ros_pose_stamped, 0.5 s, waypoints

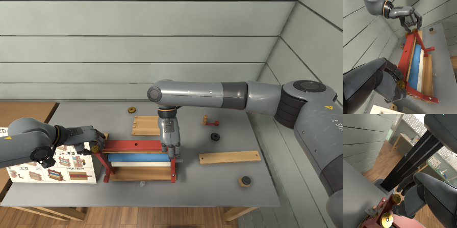R 424 -6 292, 0 1 -100, -100 -7 0, 35, tips 17 21 123, 26 72 124, 6 73 124, -13 40 67. L 420 290 287, 1 0 -100, -64 77 0, 24, tips 16 -26 123, 25 -66 125, 6 -67 125, -13 -40 67. Base. Head 0 50. Camera 128 1 850, 64 0 -77, 0 -100 0
right_pose: {position: {x: 0.4237, y: -0.0064, z: 0.2920}, orientation: {x: -0.732, y: 0.681, z: 0.002, w: 0.002}}
right_gripper: {position: 0.0354}
right_thumb: {thumb_x: 0.0166, thumb_y: 0.0208, thumb_z: 0.1233}
right_index: {index_x: 0.0259, index_y: 0.0724, index_z: 0.1244}
right_middle: {middle_x: 0.0056, middle_y: 0.0730, middle_z: 0.1245}
right_ring: {ring_x: -0.0131, ring_y: 0.0402, ring_z: 0.0666}
left_pose: {position: {x: 0.4204, y: 0.2898, z: 0.2871}, orientation: {x: -0.342, y: 0.940, z: 0.000, w: 0.004}}
left_gripper: {position: 0.0240}
left_thumb: {thumb_x: 0.0165, thumb_y: -0.0260, thumb_z: 0.1231}
left_index: {index_x: 0.0253, index_y: -0.0665, index_z: 0.1247}
left_middle: {middle_x: 0.0056, middle_y: -0.0665, middle_z: 0.1250}
left_ring: {ring_x: -0.0131, ring_y: -0.0402, ring_z: 0.0667}
base: {forward: 0.0000, left: 0.0000, turn_left: 0.000}
head: {pan: -0.002, tilt: 0.881}

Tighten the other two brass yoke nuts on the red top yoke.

right_pose: {position: {x: 0.4237, y: -0.0062, z: 0.2875}, orientation: {x: -0.825, y: 0.565, z: -0.001, w: -0.002}}
right_gripper: {position: 0.0270}
right_thumb: {thumb_x: 0.0166, thumb_y: 0.0258, thumb_z: 0.1233}
right_index: {index_x: 0.0258, index_y: 0.0684, index_z: 0.1244}
right_middle: {middle_x: 0.0056, middle_y: 0.0680, middle_z: 0.1244}
right_ring: {ring_x: -0.0133, ring_y: 0.0401, ring_z: 0.0658}
left_pose: {position: {x: 0.4200, y: 0.2910, z: 0.2857}, orientation: {x: -0.202, y: 0.979, z: 0.004, w: 0.004}}
left_gripper: {position: 0.0009}
left_thumb: {thumb_x: 0.0184, thumb_y: -0.0472, thumb_z: 0.1168}
left_index: {index_x: 0.0245, index_y: -0.0564, index_z: 0.1214}
left_middle: {middle_x: 0.0056, middle_y: -0.0551, middle_z: 0.1202}
left_ring: {ring_x: -0.0131, ring_y: -0.0402, ring_z: 0.0620}
